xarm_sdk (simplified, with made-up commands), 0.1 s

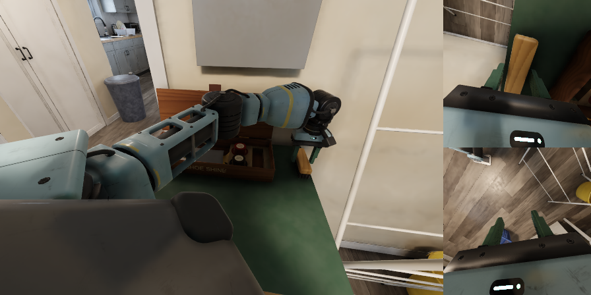R 403 -279 150, 1 0 -100, 93 37 1, 58. L 670 361 36, 0 0 -100, -80 60 0, 52. Base. Head 61 36. Camera 180 77 446, 38 71 -59, 88 -48 0
right.set_servo_cartesian([402.8, -279.5, 150.2, 179.7, 0.0, 111.8])
right.set_gripper_position(447)
left.set_servo_cartesian([669.8, 360.8, 35.6, -179.9, 0.0, -127.1])
left.set_gripper_position(404)
base.move(0.0, 0.0, 0.0)
head.move(61.4, 36.5)

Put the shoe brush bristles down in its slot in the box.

left.set_servo_cartesian([670.0, 361.3, 35.7, -179.9, 0.1, -127.1])
left.set_gripper_position(95)
base.move(-0.2, 0.1, 0.0)
head.move(61.3, 36.5)
